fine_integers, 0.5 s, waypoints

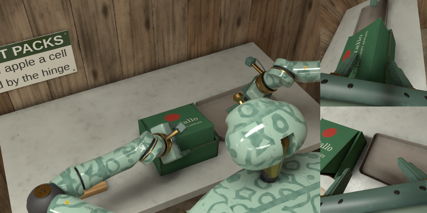R 565 -210 148, 50 35 -79, 58 -82 0, 110. L 505 27 124, 42 -70 -58, -82 -2 -57, 75. Base. Camera -267 382 1070, 68 -26 -69, -39 -92 -4
56496,-21007,14840,-26722,-8468,-9128,11000,50453,2712,12362,16686,-21228,13794,7548,0,0,0

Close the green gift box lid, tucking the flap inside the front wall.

56498,-21018,14831,-26723,-8466,-9129,11000,48671,2603,8643,17248,-20184,11741,8366,6,-5,-1
